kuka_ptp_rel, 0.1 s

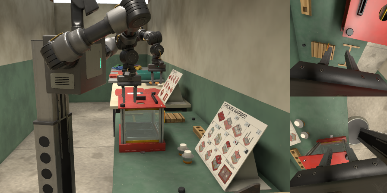R joints 118 4 -106 135 -60 10 107, 330 -60 291, 0 0 -100, -92 -38 0, 41. L joints 133 64 -130 128 -79 14 -105, 388 423 310, 0 0 -100, -96 -27 0, 41. Torso joints 767. Base. Camera 657 -1300 566, -19 96 -20, 98 20 0

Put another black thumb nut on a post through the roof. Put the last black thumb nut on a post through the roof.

R: PTP_REL {A1 -2.53, A2 1.97, A3 -2.31, A4 -1.13, A5 -0.36, A6 -2.56, A7 -6.97}
L: PTP_REL {A1 -0.78, A2 1.50, A3 -0.56, A4 -2.10, A5 -0.76, A6 -1.30, A7 4.78}
